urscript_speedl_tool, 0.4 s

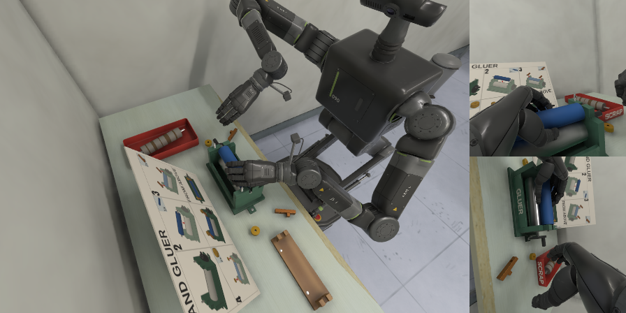R -1 559 586, -51 82 27, -47 0 -88, 84, tips 15 -3 124, 21 96 126, 4 96 125, -12 96 122, -28 96 107. L 12 581 369, -69 60 39, 72 58 38, 36, tips 15 -18 125, 21 -70 126, 4 -68 126, -13 -63 121, -28 -62 109. Base. Camera 681, 2 82 58, 100 -2 0

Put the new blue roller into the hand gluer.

speedl(in_tool([0.000, 0.000, 0.000, 0.00, 0.00, 0.00]), a=5) # right
rq_move(32) # right
set_thumb([0.000, 0.000, 0.000]) # right
set_index([0.000, 0.000, 0.000]) # right
set_middle([0.000, 0.000, 0.000]) # right
set_ring([0.000, 0.000, 0.000]) # right
set_little([0.000, 0.000, 0.000]) # right
speedl(in_tool([0.018, 0.000, -0.019, 0.00, 0.00, 0.00]), a=5) # left
rq_move(127) # left
set_thumb([-0.001, 0.018, 0.000]) # left
set_index([0.000, -0.022, 0.000]) # left
set_middle([0.000, -0.025, 0.000]) # left
set_ring([0.000, -0.027, 0.000]) # left
set_little([-0.003, -0.032, 0.001]) # left
set_base([0.000, 0.000, 0.000])
